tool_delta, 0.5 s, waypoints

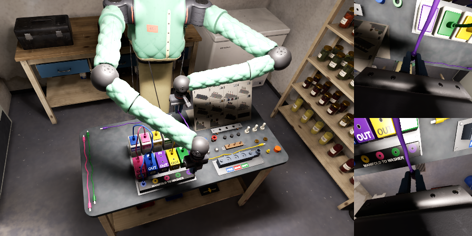R 164 1057 565, 0 100 -1, 94 0 33, 13. L 86 1008 917, -1 100 1, -97 0 -26, 13. Base. Camera 1210, 6 76 65, 100 -8 0

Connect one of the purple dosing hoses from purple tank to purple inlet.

R508433486500549501487 L570494480490549549487
